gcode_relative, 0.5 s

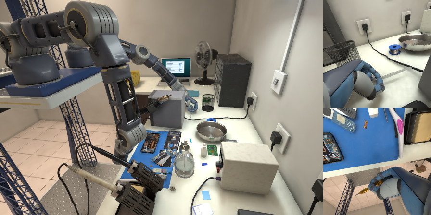R 506 -173 60, -61 71 -36, -10 -51 -85, 0, tips 20 36 102, 20 49 106, 4 41 103, -9 32 50. L 799 292 13, 4 -61 -79, -100 -6 0, 0, tips 15 -31 91, 16 -43 92, 5 -36 58, -8 -34 51. Camera 813 -630 516, -21 87 -45, 98 20 -6

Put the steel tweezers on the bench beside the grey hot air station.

T1 G91 G1 X0.0 Y0.1 Z0.0
T2 G91 G1 X-1.4 Y-7.6 Z-10.7 A1.9 B-0.3 C0.3 S0.0
